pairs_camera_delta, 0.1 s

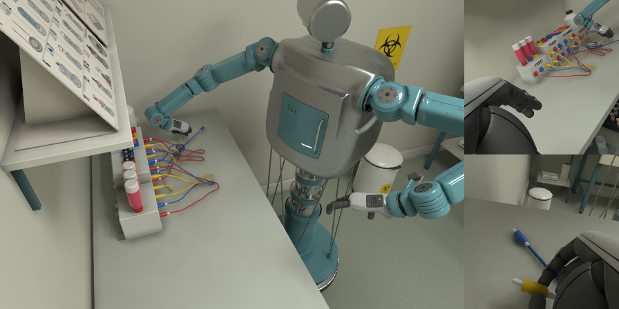R -244 -101 1614, -9 36 93, 100 7 7, 2, tips 18 34 106, 19 58 108, 6 44 65. L 336 163 943, -9 48 87, 98 21 -1, 96, tips 15 12 123, 21 -106 124, 4 -106 125. Base. Camera 978, 0 -77 -64

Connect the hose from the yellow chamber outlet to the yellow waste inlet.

R: position x=+0 y=-1 z=-2 rotation rx=+0.0 ry=+2.3 rz=+2.3 grip=-1 thumb thumb_x=+0 thumb_y=+7 thumb_z=-4 index index_x=+1 index_y=-8 index_z=-3 middle middle_x=+0 middle_y=+1 middle_z=-2 | base forward=+0 left=+0 turn_left=+0.0
